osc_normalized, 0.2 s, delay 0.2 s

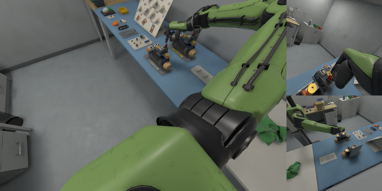R 527 -485 194, 26 23 -94, 85 41 33, 0, tips 21 44 80, 18 45 123, 6 44 75, -10 40 66. Base. Camera 105 -36 563, 40 -26 -88, -54 -84 0

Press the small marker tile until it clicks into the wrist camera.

[0.002, 0.053, -0.017, 0.000, 0.000, 0.000, 1.00, 0.000, 0.000, 0.000, 0.000, 0.000, 0.000, 0.000, 0.000, 0.000, 0.000, 0.000, 0.000, 0.000, 0.000, 0.000]
